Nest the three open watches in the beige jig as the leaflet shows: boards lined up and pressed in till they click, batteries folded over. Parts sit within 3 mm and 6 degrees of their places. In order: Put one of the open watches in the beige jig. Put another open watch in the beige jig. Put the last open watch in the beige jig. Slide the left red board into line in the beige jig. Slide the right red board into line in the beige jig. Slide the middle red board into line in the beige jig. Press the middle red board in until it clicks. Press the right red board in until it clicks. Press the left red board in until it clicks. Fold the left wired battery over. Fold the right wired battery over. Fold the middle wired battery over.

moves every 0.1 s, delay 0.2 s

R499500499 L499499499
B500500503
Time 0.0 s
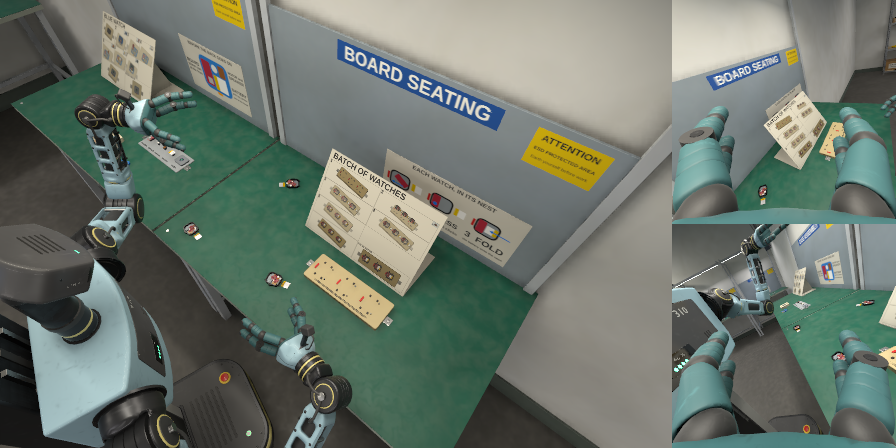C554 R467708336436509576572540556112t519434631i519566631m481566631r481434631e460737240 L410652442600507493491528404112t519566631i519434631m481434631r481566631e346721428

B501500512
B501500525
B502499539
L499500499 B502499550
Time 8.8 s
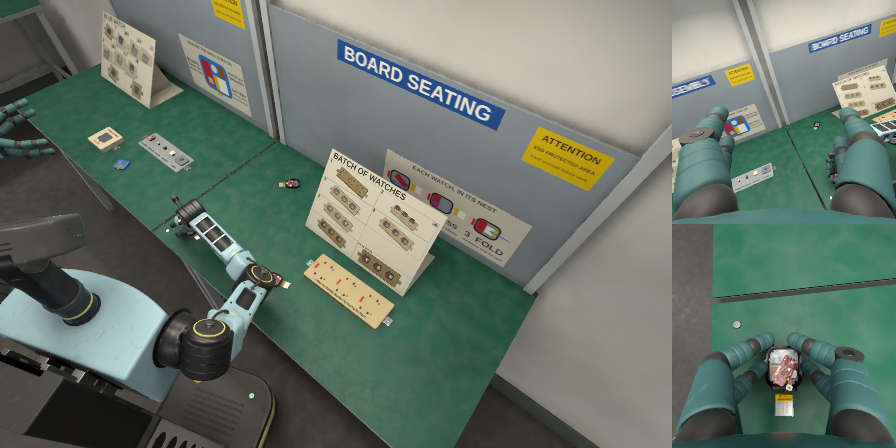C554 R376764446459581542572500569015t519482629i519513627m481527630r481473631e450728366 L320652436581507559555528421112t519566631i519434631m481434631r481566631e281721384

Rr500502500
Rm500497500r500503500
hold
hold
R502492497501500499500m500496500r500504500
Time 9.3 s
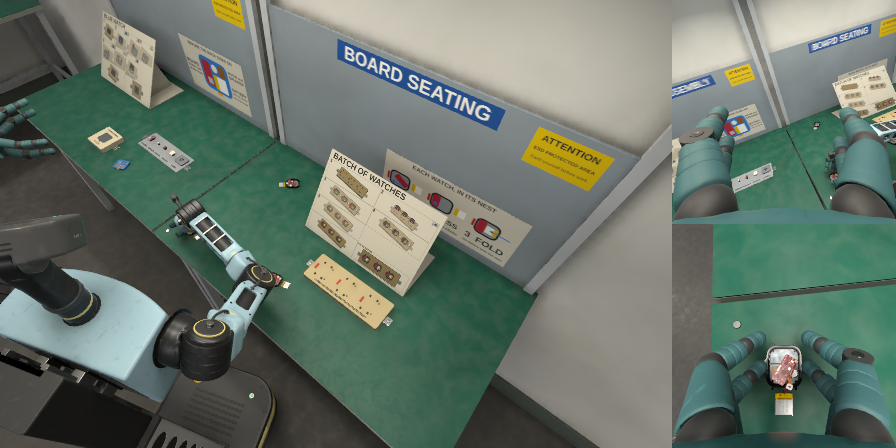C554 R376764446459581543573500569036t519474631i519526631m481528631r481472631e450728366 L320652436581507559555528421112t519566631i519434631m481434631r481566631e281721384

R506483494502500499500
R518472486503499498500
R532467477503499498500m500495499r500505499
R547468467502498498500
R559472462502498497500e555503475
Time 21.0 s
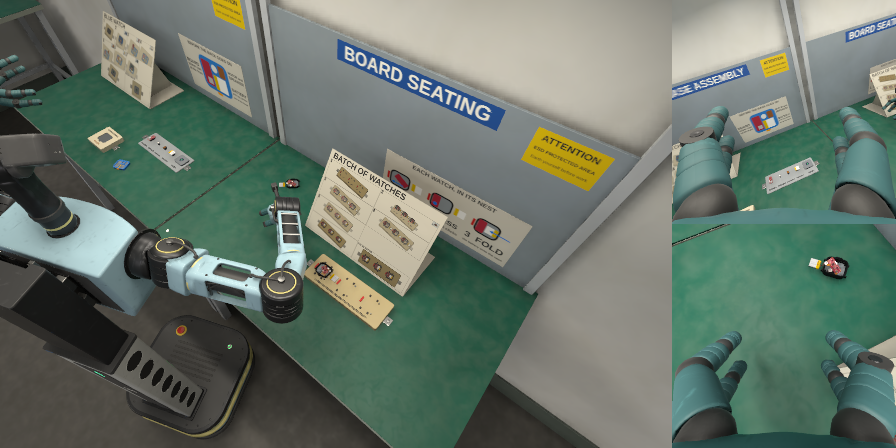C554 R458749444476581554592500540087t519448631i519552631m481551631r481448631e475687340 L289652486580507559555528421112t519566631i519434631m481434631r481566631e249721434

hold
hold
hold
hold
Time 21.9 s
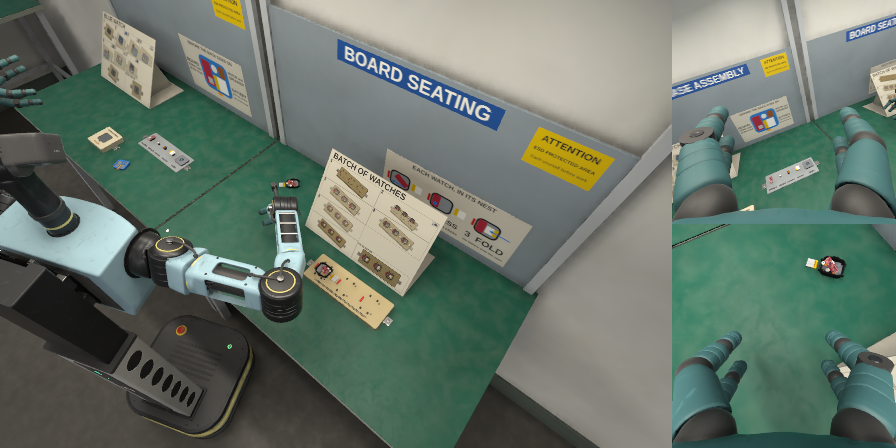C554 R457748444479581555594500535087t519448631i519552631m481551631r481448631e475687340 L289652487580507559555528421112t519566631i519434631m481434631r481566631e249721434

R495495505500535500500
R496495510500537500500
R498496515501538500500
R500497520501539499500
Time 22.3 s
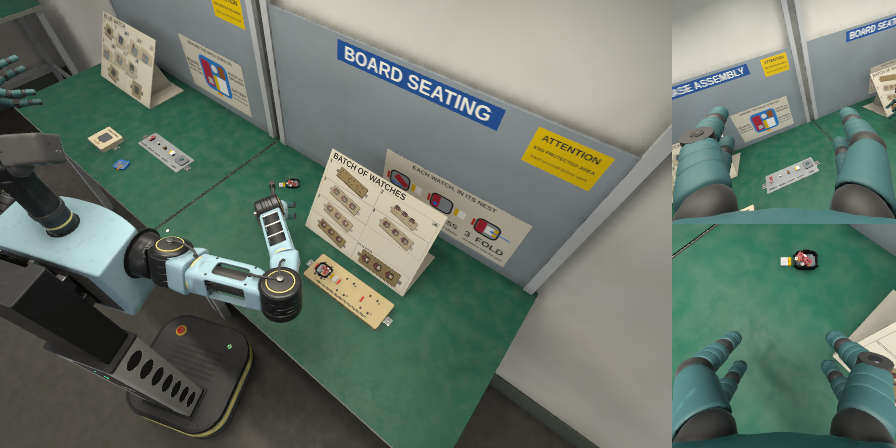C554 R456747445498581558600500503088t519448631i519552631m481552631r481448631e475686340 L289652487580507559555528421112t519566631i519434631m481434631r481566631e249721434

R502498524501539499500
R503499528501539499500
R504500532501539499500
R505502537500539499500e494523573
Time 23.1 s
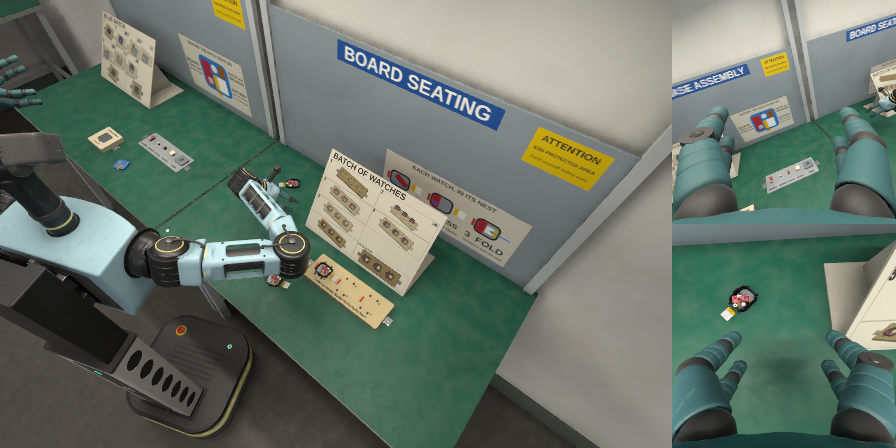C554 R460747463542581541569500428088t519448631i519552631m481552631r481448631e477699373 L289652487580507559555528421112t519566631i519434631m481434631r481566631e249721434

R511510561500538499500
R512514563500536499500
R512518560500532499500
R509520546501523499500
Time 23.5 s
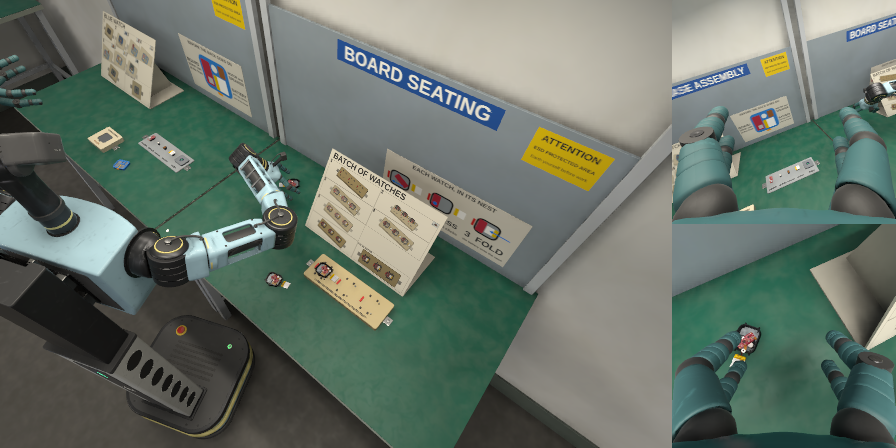C554 R463750481555581519533500406088t519448631i519552631m481552631r481448631e467704397 L289652487580507559555528421112t519566631i519434631m481434631r481566631e249721434

R506519530501515499500
R503514515
hold
hold
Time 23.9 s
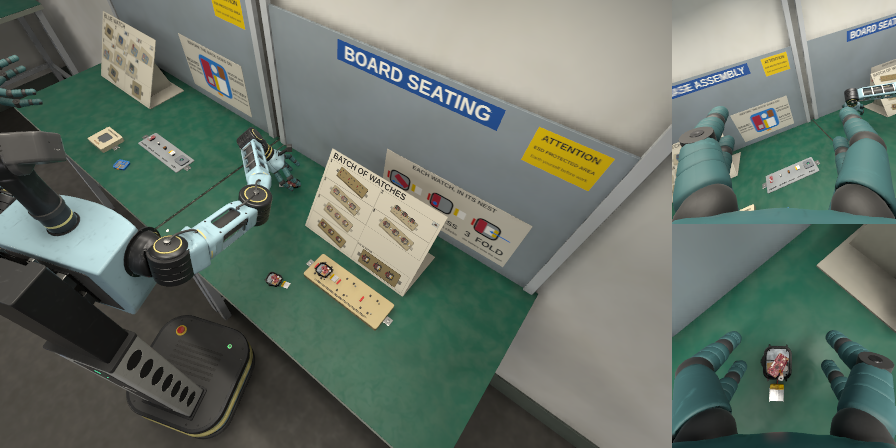C554 R466756495559581504507499400088t519448631i519552631m481552631r481448631e448705417 L289652487580507559555527421112t519566631i519434631m481434631r481566631e249721434

hold
hold
hold
hold
hold
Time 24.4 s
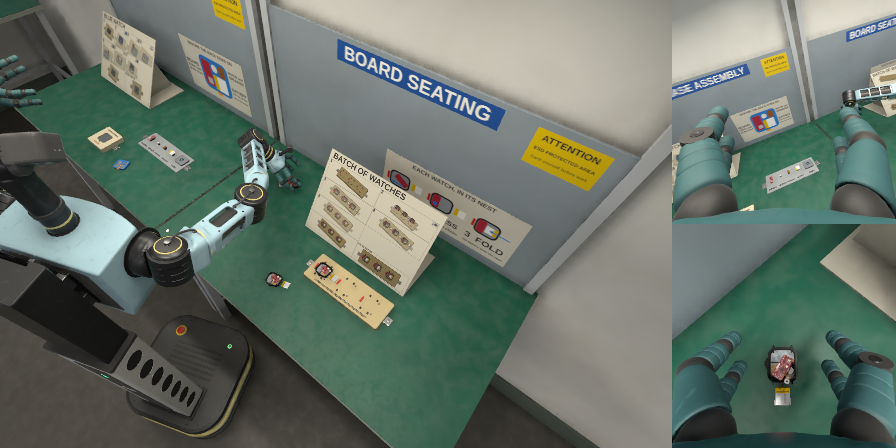C554 R466758496559580504507500400088t519448631i519552631m481552631r481448631e444705419 L289652487580507559555528421112t519566631i519434631m481434631r481566631e249721434

R501500498
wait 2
R502506499t500513500i500488500m500488500r500512500
R503513500
R503518500t500512500i500489500m500488500r500512500
R502518499501500499500t500512500i500489500m500488500r500512500
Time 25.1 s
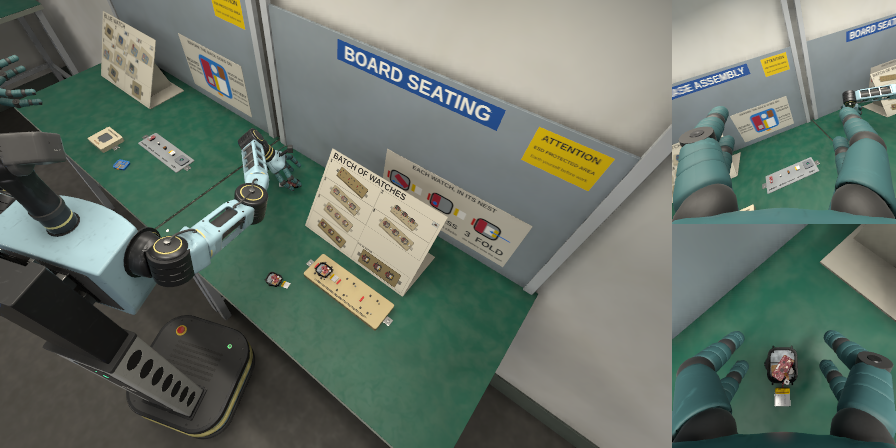C554 R467759496559580504507500400076t519455631i519547631m481546631r481453631e445706419 L289652487580507559555528421112t519566631i519434631m481434631r481566631e249721434

R501513499t500512500i500488500m500488500r500512500
Rt500510500i500488500m500488500r500512500
Rt500505500i500495500m500495500r500505500
Rt500503500i500495500m500495500r500505500
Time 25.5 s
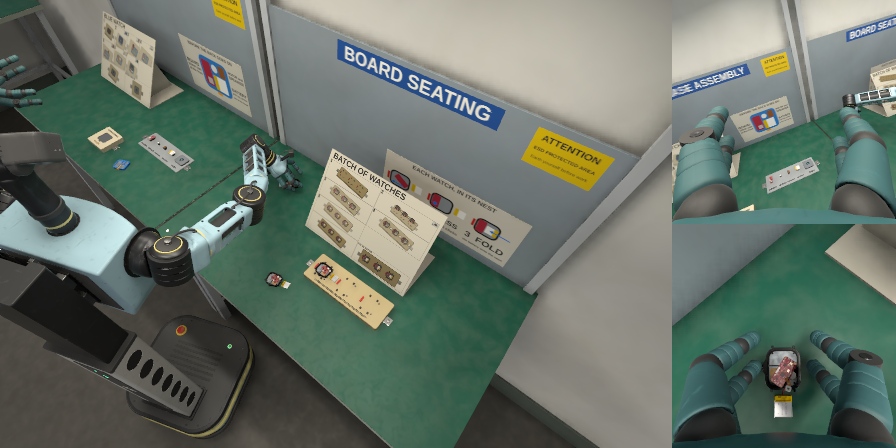C554 R467764497560580504506500400047t519470631i519533631m481532631r481467631e443708419 L289652487580507559555528421112t519566631i519434631m481434631r481566631e249721434

Rt500504499i500494499m500493499r500506499
Rt500508498i500487497m500486497r500513497
Rt500511497i500483495m500481495r500517495
Rt500497501i500502500m500497500r500501500
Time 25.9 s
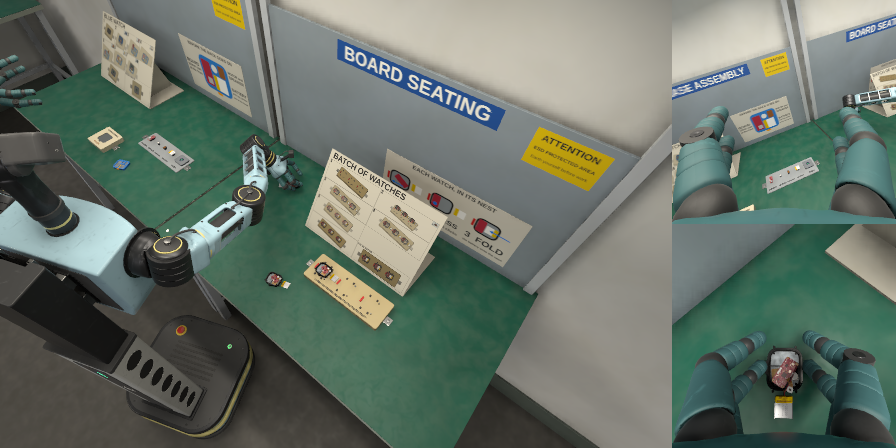C554 R467764497560580504507500400034t519475630i519526631m481529631r481473631e443708419 L289652487580507559555528421112t519566631i519434631m481434631r481566631e250721434

Ri500508502
Rr500500501
Rm500496500
hold
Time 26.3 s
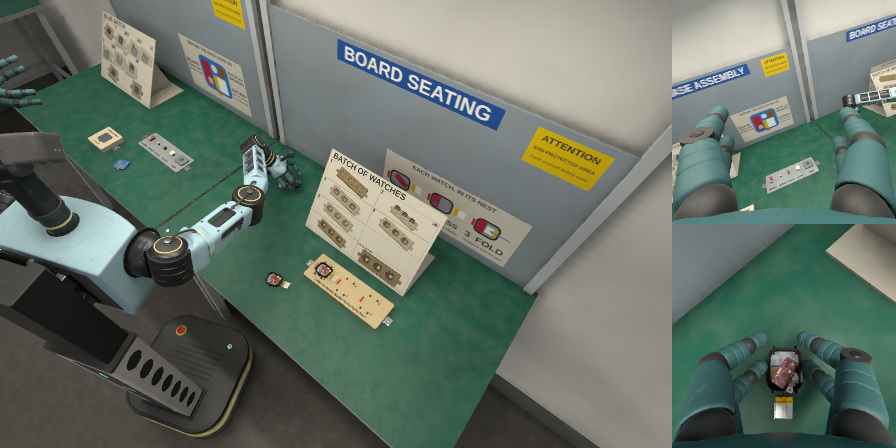C554 R467764497560580504507500400032t519475631i519523630m481528631r481473631e442708419 L289652487580507559555528421112t519566631i519434631m481434631r481566631e250721434

R500496498500499500500r500502500
R499489497499498500500m500495499
R494479494498493500500r500503499
R487471489497485500500
R481469484497476500500m500495499r500504499
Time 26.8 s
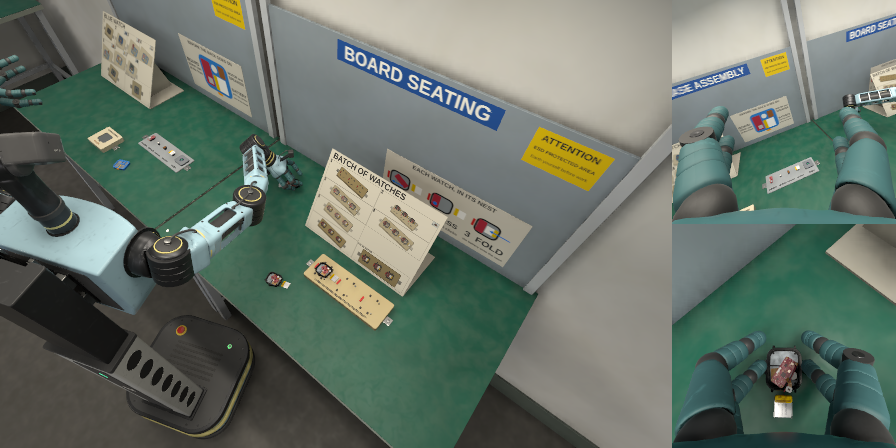C554 R467763497560580504507500400036t519474631i519526631m481528631r481472632e443708419 L289652487580507559555528421112t519566631i519434631m481434631r481566631e249721434

R476472481496470500500r500505499
R473477480497466499500
R471482480497464499500
R471486480497464499500m500495499r500506499
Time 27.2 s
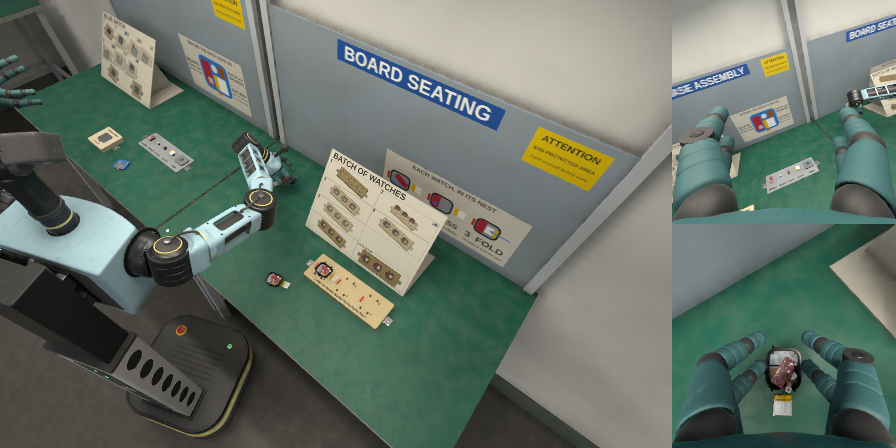C554 R462755494558580515528497404036t519474631i519526631m481527631r481472631e453705412 L289652487580507559555528421112t519566631i519434631m481434631r481566631e250721434

R471489481498464499500
R471492482498464499500
R471493483499463500500m500494499r500507499
R471494484499463500500
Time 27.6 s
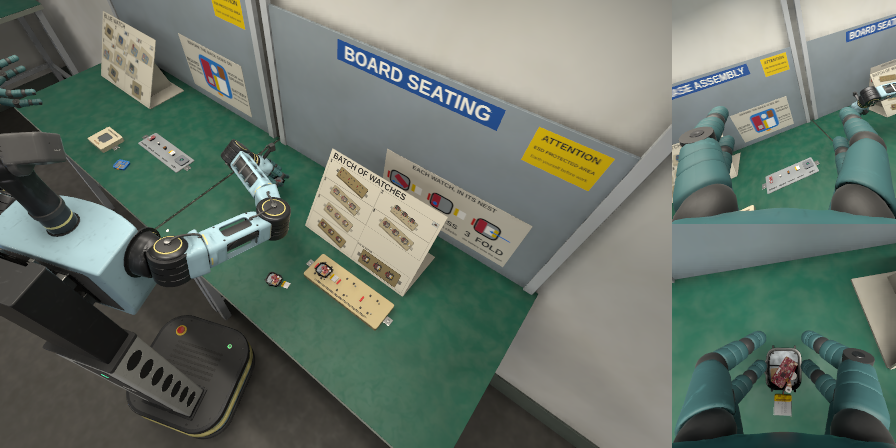C554 R453749488550579534562494422036t519474631i519526631m481527631r481472631e463703403 L289652487580507559555528421112t519566631i519434631m481434631r481566631e250722434

R471495484499463500500
R471496485499463500500r500507498
R472497486500463500500
R472497487500463500500m500493499r500508498
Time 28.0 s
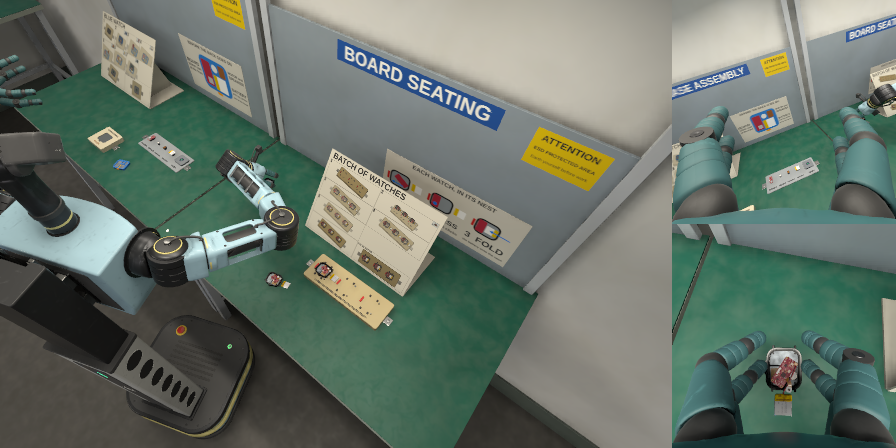C554 R443747484534579550588493452036t519474631i519526631m481527631r481472631e469702394 L289652487580507559555528421112t519566631i519434631m481434631r481566631e250721434

R473498487500463500500
R473499488500463501500
R473500489500463501500
R474500490500463501500m500492498
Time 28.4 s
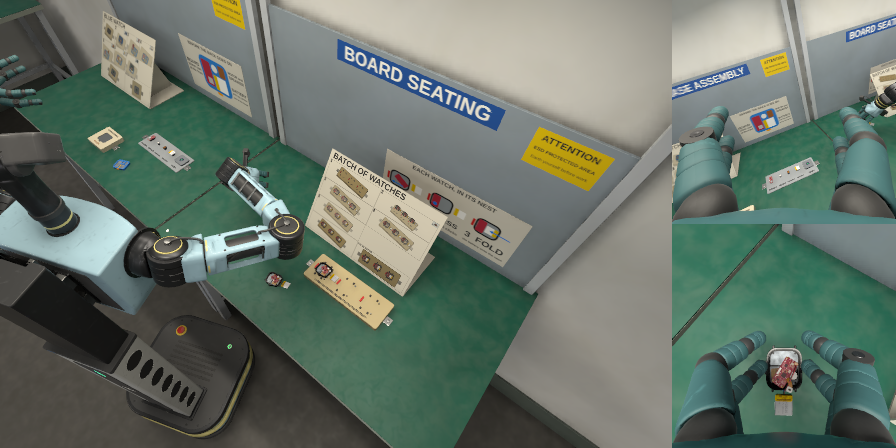C554 R434747480513580559599492490036t519474631i519526631m481528631r481473631e473701386 L289652487580507559555528421112t519566631i519434631m481434631r481566631e250721434

R474501490501463501500
R475501491501464501500r500508498
R477502492500466502500m500492498
R481502494500471502500
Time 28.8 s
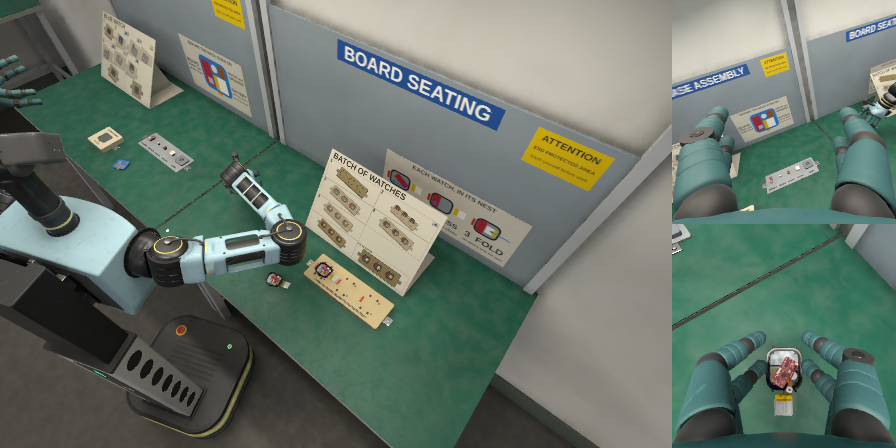C554 R425747477488580559595492530036t519474631i519526631m481527631r481473631e475699382 L289652487580507559555528421112t519566631i519434631m481434631r481566631e250721434

R485501496500478502500m500491498r500509499
R490501497500485501500
R495500498
Rr500509498
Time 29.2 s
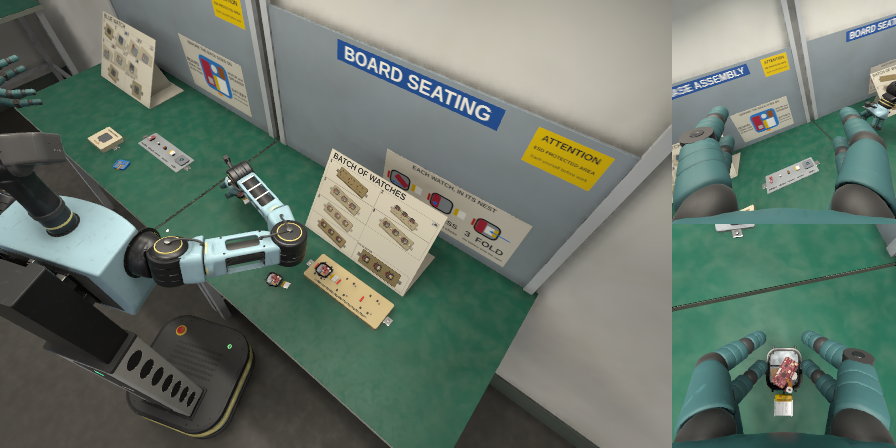C554 R418748475469580552580493559036t519474631i519526631m481527631r481473631e475699381 L289652487580507559555528421112t519566631i519434631m481434631r481566631e250721434

hold
Rm500490498
hold
Rr500510498
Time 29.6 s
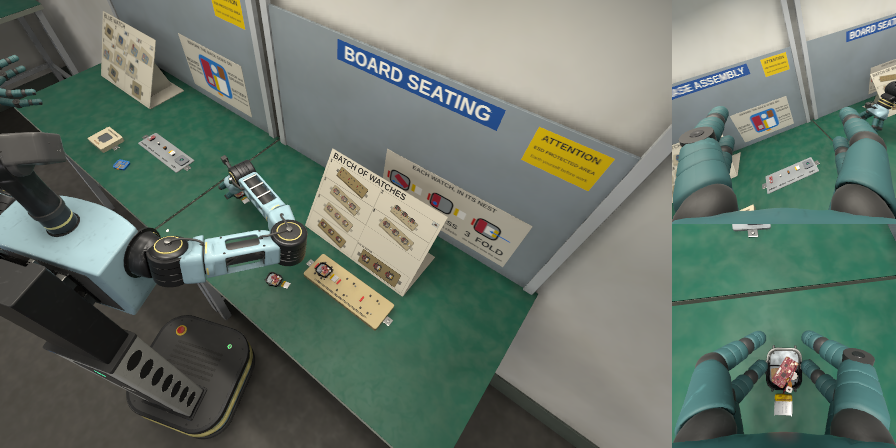C554 R416748475465579549576493565036t519474631i519526631m481527631r481473631e475700382 L289652487580507559555528421112t519566631i519434631m481434631r481566631e249721434

B499495498
B497488494
Rm500489497r500510497 B495478489
B494469484
B492460480
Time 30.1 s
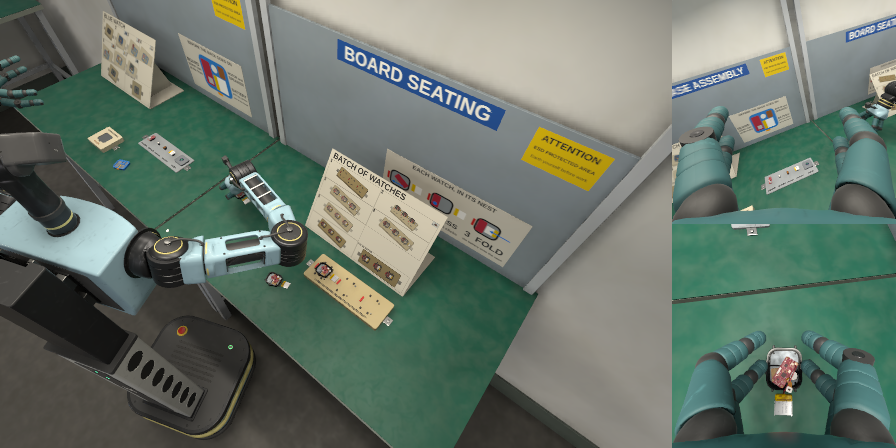C554 R418748474465580549576493564036t519474631i519526631m481527631r481473631e477700380 L290653487581507558555527421112t519566631i519434631m481434631r481566631e252721434

B489452476
B487446473
B486440470
Rr500511498 B485435467
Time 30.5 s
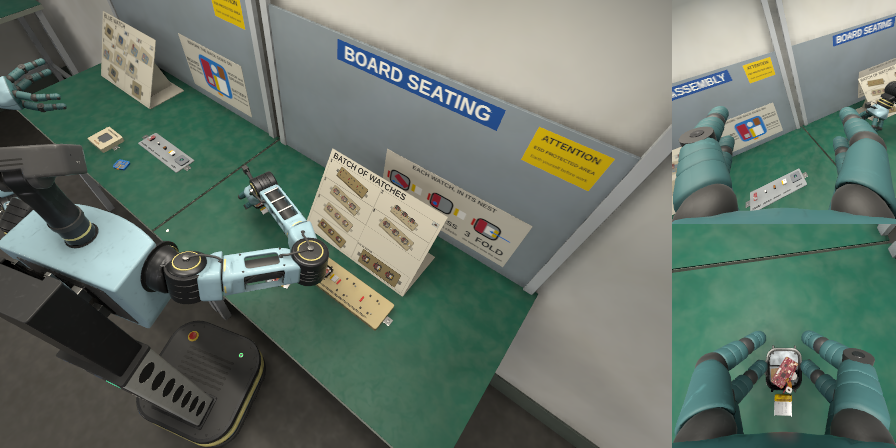C554 R438748462468580551580494560036t519474631i519526631m481527631r481473631e491700365 L312652481584507554550528418112t519566631i519434631m481434631r481566631e269721431

Rm500489498 B484431465
B484430464
Rr500512497 B484429464
B483428464
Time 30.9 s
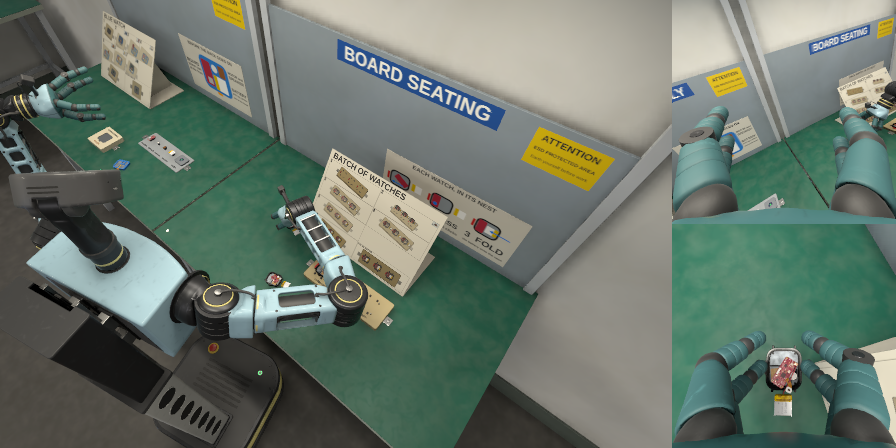C554 R469748439473580554585493552036t519474631i519526631m481527631r481473631e513700337 L345652470588507546543528414112t519566631i519434631m481434631r481566631e299721424

B483429465
Rm500488497r500512497 B484432466
B485437468
B487442470
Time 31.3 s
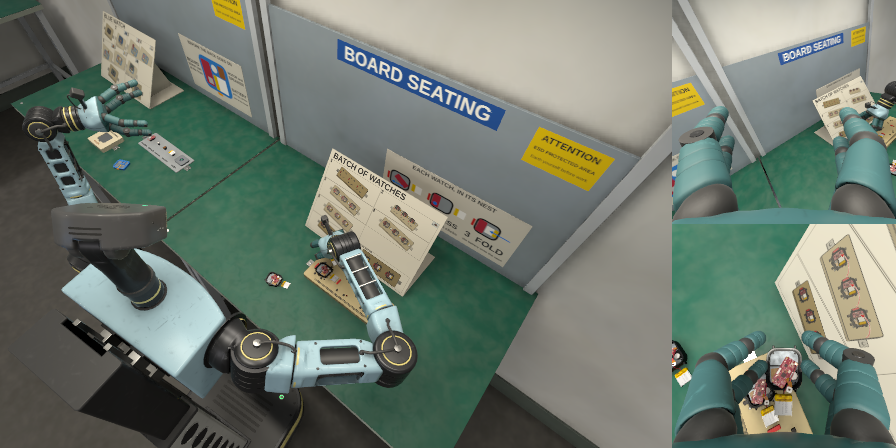C554 R502748410478580557590494543036t519474631i519526631m481527631r481473631e535700305 L382652453593507537534528410112t519566631i519434631m481434631r481566631e331721412

B488448473
B490454477
Rr500513497 B492462481
B494471485
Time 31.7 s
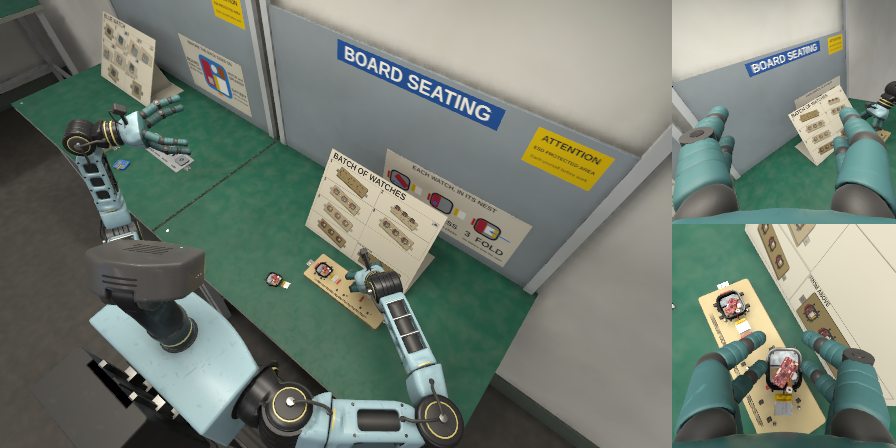C554 R527748383483579559593494535036t519474631i519526631m481527631r481473631e551700276 L412652437596507529526528407112t519566631i519434631m481434631r481566631e356721401

Rm500487497 B496480490
B498490495
hold
hold
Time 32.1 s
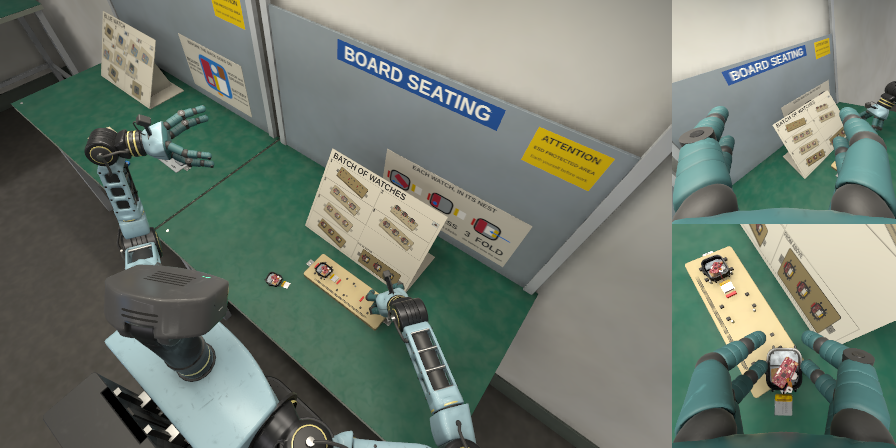C554 R540748368486579559595494531036t519474631i519526631m481527631r481473631e558700260 L427652427597507524521528406112t519566631i519434631m481434631r481566631e369721394

hold
hold
hold
Rr500514497
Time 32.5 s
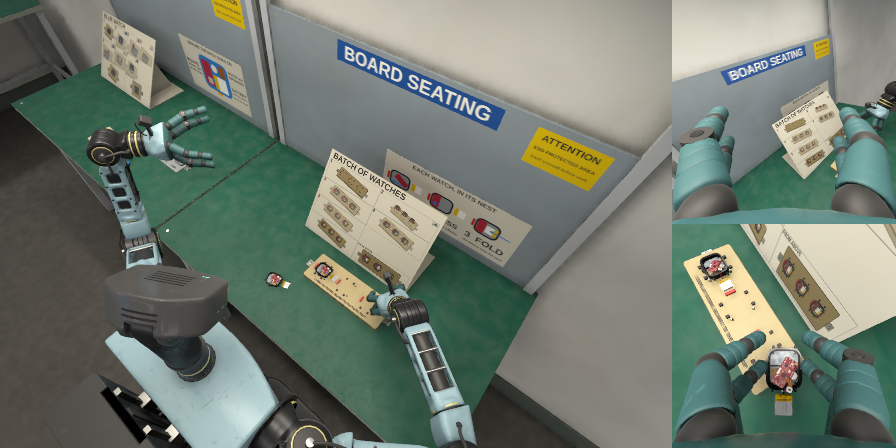C554 R539748368486580559595493531036t519474631i519526631m481527631r481473631e558700259 L426652427597507524521527406112t519566631i519434631m481434631r481566631e370721393

Rm500486496
hold
hold
hold
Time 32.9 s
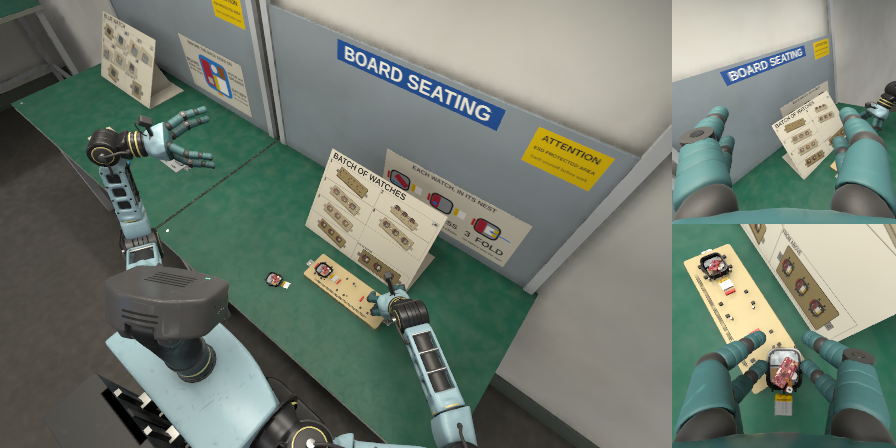C554 R540748368486579559595494531036t519474631i519526631m481527631r481473631e558700259 L427652427597507524521528406112t519566631i519434631m481434631r481566631e370721393

hold
R497500500500497500500
R494501501500493500500
R490502502500486501500
R486504504500480501500r500515496
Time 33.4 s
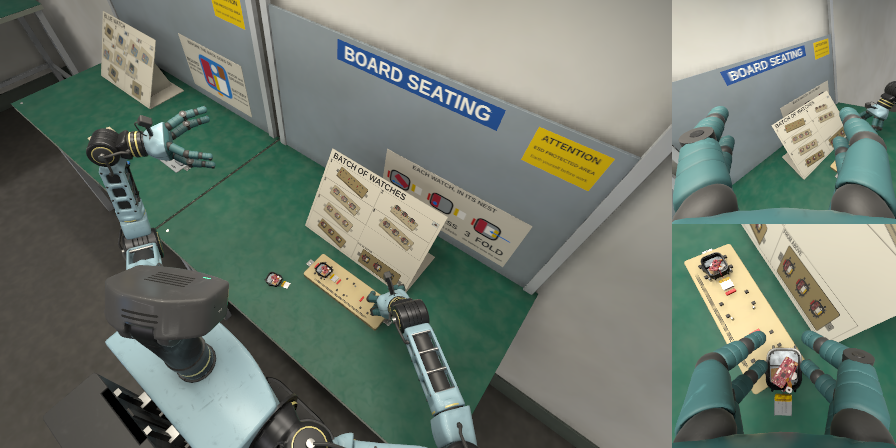C554 R539748368486580559594493532036t519474631i519526631m481527631r481473631e558700259 L427652427597507524521528406112t519566631i519434631m481434631r481566631e370721393

R482506506499474501500
R480509507499470502500m500486496
R480512508499470502500
R482515508498473503500
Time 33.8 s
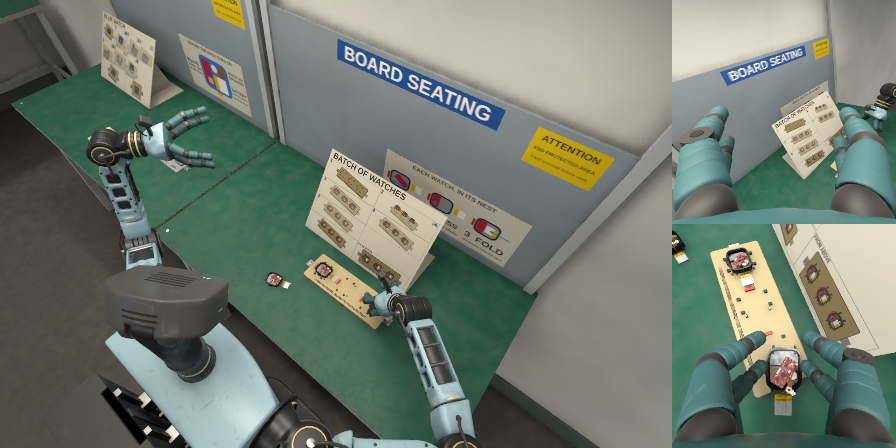C554 R535750369473580554585495552036t519474631i519526631m481527631r481473631e558701263 L427652427597507524521528406112t519566631i519434631m481434631r481566631e370721393

R487517506498479503500
R491517504498486502500
R496513501499492501500r500516496
hold
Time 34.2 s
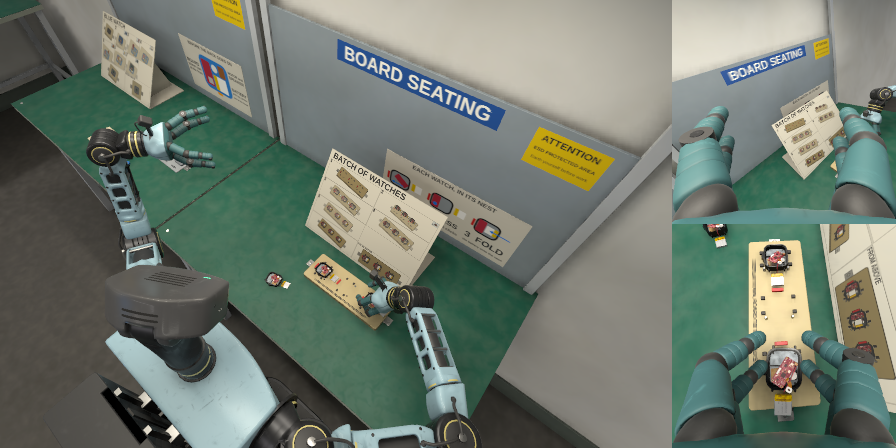C554 R529755372456580541567499574036t519474631i519526631m481527631r481473631e557705271 L427652427597507524521528406112t519566631i519434631m481434631r481566631e370721393

Rm500485496
hold
hold
hold
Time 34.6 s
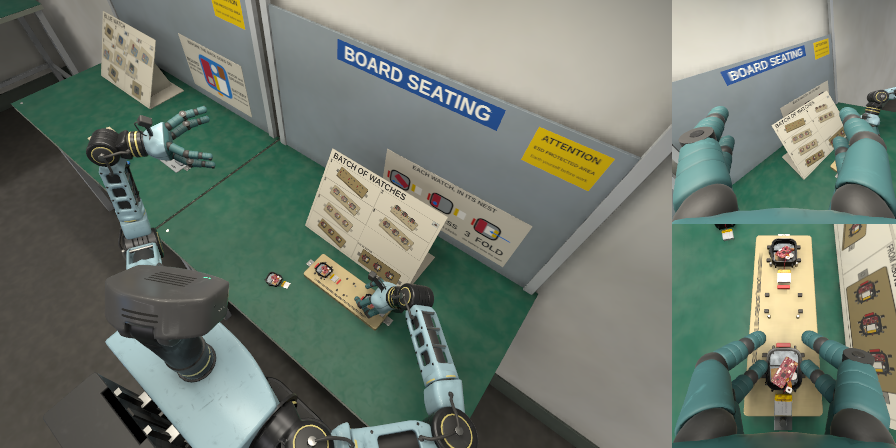C554 R528757372454580539564499577036t519474631i519526631m481527631r481473631e557706274 L426652427597507524521528406112t519566631i519434631m481434631r481566631e370721393

R499501499499500501500
R498502499499499501500
hold
R499501499500499500500r500517495
R500502499
R500503499
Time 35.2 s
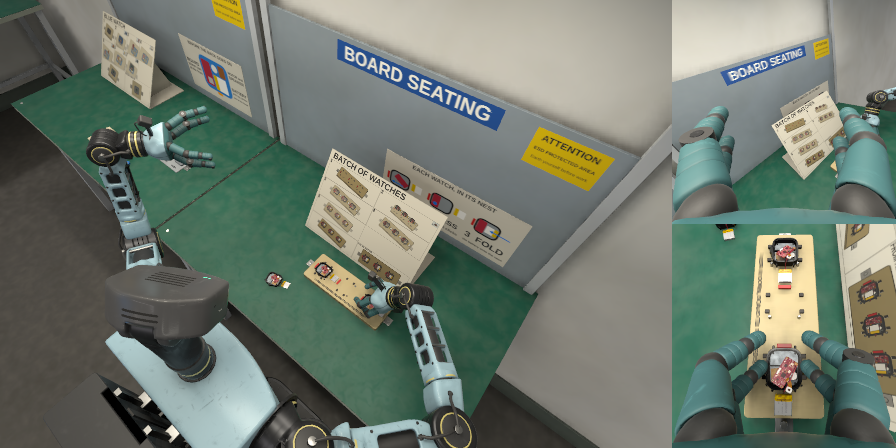C554 R528758372453580538563501577036t519474631i519526631m481527631r481473631e557707275 L426652427597507524521528406112t519566631i519434631m481434631r481566631e370721393

R500505499
R500505499
R500505499
R500505499
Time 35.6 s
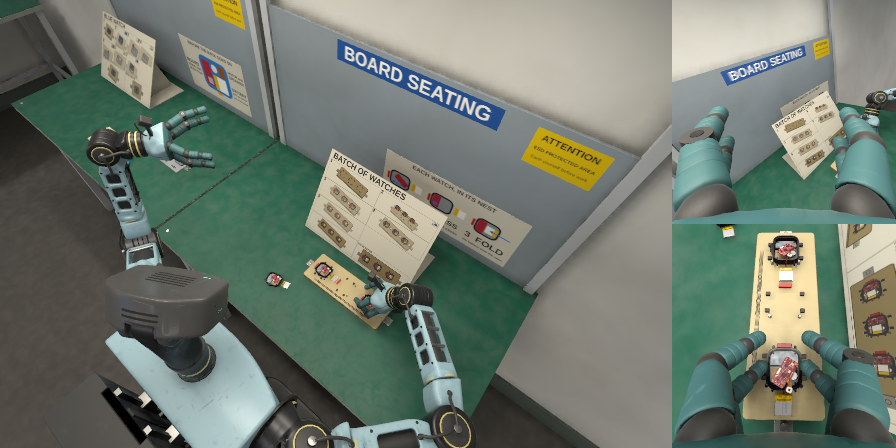C554 R528759372453580538563501578036t519474631i519526631m481527631r481473631e556707275 L426652427597507524521528406112t519566631i519434631m481434631r481566631e370721393

Rm500484496
hold
R500499499
Rr500517495
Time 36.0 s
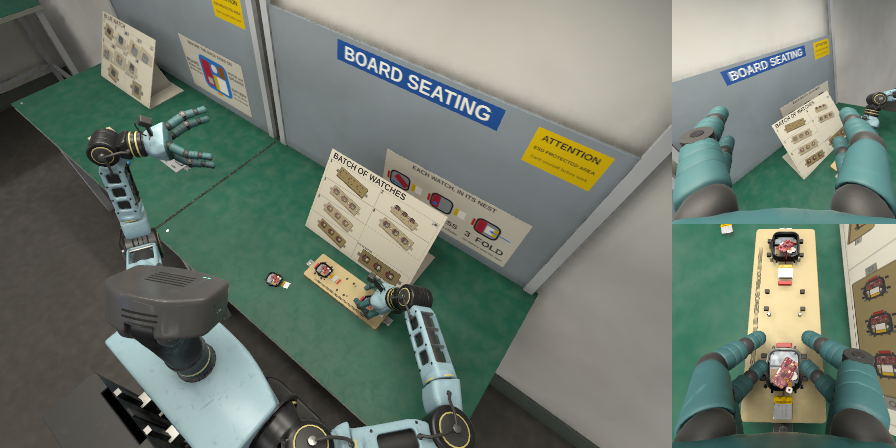C554 R528760372453580538563500578036t519474631i519526631m481527631r481473631e556708275 L426652427597507524521528406112t519566631i519434631m481434631r481566631e370721393

hold
hold
hold
hold
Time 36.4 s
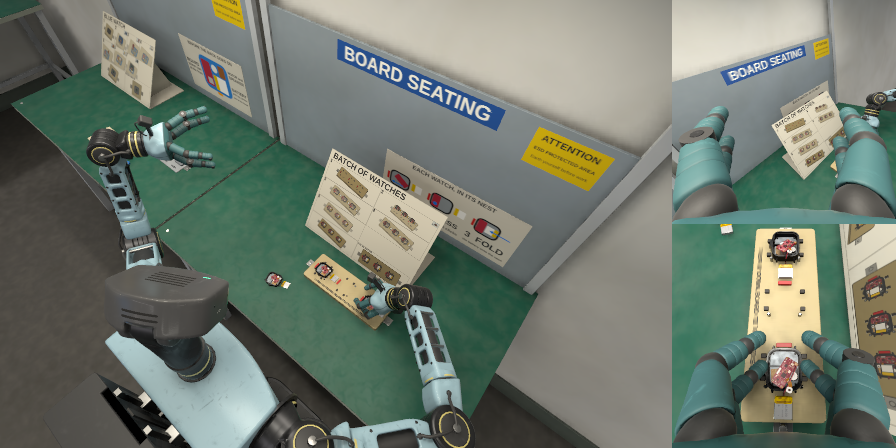C554 R528760372453580538563500578036t519474631i519526631m481527631r481473631e556707275 L427652427597507524521528406112t519566631i519434631m481434631r481566631e370722393

Rt500489500i500511500m500495498r500506497
R499500499t500477500i500523500m500510501r500491500
Rt500477500i500524500m500517501r500484501
Rm500521501r500480501
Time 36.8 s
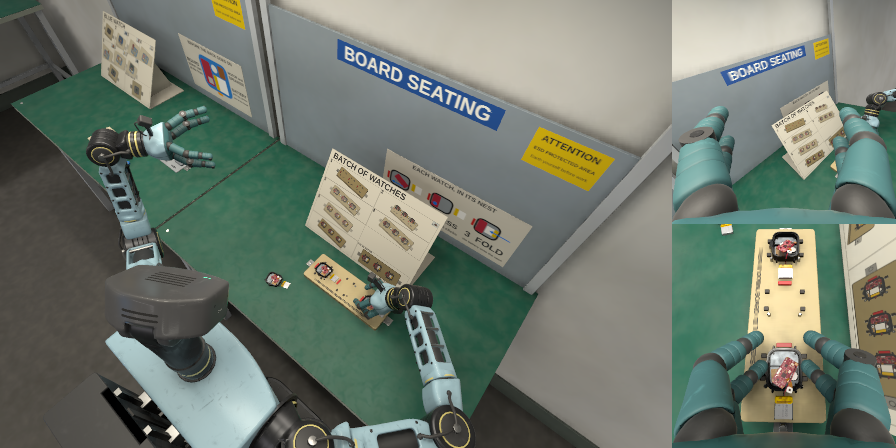C554 R528760372453580538563500578047t519468631i519531631m481528631r481473631e556707275 L426652427597507524521528406112t519566631i519434631m481434631r481566631e370721393

Rm500520499r500482500
Rm500516498r500488499
Rt500499500m500510498
Rm500502500
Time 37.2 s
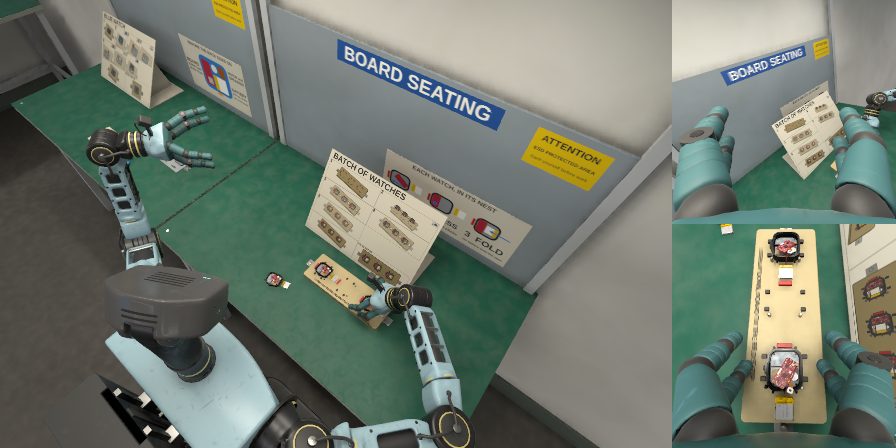C554 R528760372453580538563500578086t519449631i519551631m481549632r481453632e556708275 L426652427597507524521528406112t519566631i519434631m481434631r481566631e370721393

hold
Rm500498500r500499500
Rm500498500
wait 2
R501491497500501500500 L504506498499501502500t500489500i500511500m500511500r500489500
R504482495500503500500 L510515498498502504500t500488500i500512500m500512500r500488500
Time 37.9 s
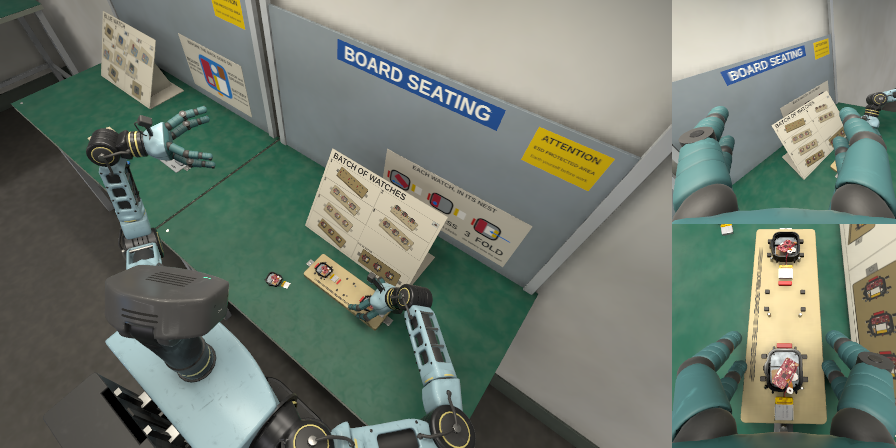C554 R528760372453580538563501578087t519448631i519552631m481552631r481448631e556708275 L426652427597507524521528406112t519566631i519434631m481434631r481566631e370721393

R512468488500509500500 L519529498496504508500t500489500i500511500m500511500r500489500
R522459479500515500500 L526542496494506512500t500497500i500506501m500506501r500494501
R532455468500523500500 L531554493493507515500t500486501i500522501m500522501r500478501
R541455460499529499500 L534562489492509518500t500496501i500507501m500507501r500493501
